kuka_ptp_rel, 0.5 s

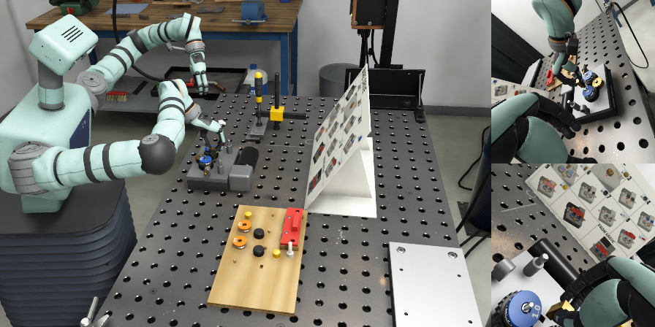R joints 108 32 -70 104 107 -127 146, 515 28 101, 0 -1 -100, 98 -20 0, 7, tips 13 29 104, 18 49 105, 4 49 105. L joints 80 92 -38 110 149 -88 1, 467 248 193, 0 0 -100, -36 93 0, 35, tips 13 -16 104, 18 -63 105, 3 -63 105. Torso joints 150. Camera 640 -1134 814, -2 83 -55, 100 -1 -5

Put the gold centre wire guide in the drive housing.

R: PTP_REL {A1 -0.39, A2 -0.76, A3 -0.48, A4 -0.24, A5 -0.83, A6 0.34, A7 0.31}
R: GRIP(0.0)
L: GRIP(34.8)
